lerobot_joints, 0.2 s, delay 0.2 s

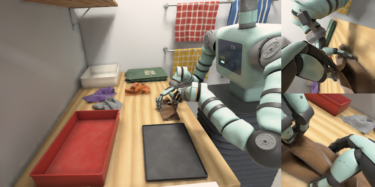R joints 12 22 -33 133 38 -97 82, 376 -62 801, -1 38 -93, 100 4 0, 71, tips 13 -2 104, 18 80 105, 4 84 105. L joints 40 50 -55 134 56 -45 -3, 347 0 859, 37 -36 -86, 9 93 -35, 0, tips 13 -37 103, 19 -45 104, 4 -44 104. Torso joints 209. Base. Camera 551 714 1258, -4 -90 -43, -100 7 -5
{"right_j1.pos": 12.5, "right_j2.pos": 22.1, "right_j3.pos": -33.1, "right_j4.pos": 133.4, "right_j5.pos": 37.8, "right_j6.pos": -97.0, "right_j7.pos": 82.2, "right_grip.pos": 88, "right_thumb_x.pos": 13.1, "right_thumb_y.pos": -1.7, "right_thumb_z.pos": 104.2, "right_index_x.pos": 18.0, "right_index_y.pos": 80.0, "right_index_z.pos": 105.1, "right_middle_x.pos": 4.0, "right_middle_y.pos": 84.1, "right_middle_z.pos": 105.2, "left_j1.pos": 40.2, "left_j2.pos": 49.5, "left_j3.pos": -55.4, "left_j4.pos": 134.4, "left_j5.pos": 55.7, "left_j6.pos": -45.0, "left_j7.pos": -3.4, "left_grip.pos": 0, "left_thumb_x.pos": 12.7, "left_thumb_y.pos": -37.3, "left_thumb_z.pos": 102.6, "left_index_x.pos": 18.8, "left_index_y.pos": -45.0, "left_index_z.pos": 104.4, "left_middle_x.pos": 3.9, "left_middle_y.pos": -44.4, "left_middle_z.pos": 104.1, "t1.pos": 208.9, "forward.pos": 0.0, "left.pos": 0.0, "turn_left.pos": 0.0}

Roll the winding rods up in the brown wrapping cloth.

{"right_j1.pos": 12.2, "right_j2.pos": 22.1, "right_j3.pos": -33.6, "right_j4.pos": 133.1, "right_j5.pos": 36.9, "right_j6.pos": -96.4, "right_j7.pos": 82.1, "right_grip.pos": 70, "right_thumb_x.pos": 12.6, "right_thumb_y.pos": 8.2, "right_thumb_z.pos": 105.0, "right_index_x.pos": 17.3, "right_index_y.pos": 73.6, "right_index_z.pos": 105.8, "right_middle_x.pos": 3.7, "right_middle_y.pos": 79.4, "right_middle_z.pos": 105.7, "left_j1.pos": 40.1, "left_j2.pos": 49.6, "left_j3.pos": -55.3, "left_j4.pos": 135.1, "left_j5.pos": 55.6, "left_j6.pos": -45.5, "left_j7.pos": -2.7, "left_grip.pos": 0, "left_thumb_x.pos": 15.8, "left_thumb_y.pos": -58.3, "left_thumb_z.pos": 91.6, "left_index_x.pos": 16.2, "left_index_y.pos": -31.5, "left_index_z.pos": 97.8, "left_middle_x.pos": 4.1, "left_middle_y.pos": -37.8, "left_middle_z.pos": 100.7, "t1.pos": 208.7, "forward.pos": -0.1, "left.pos": 0.1, "turn_left.pos": 0.0}
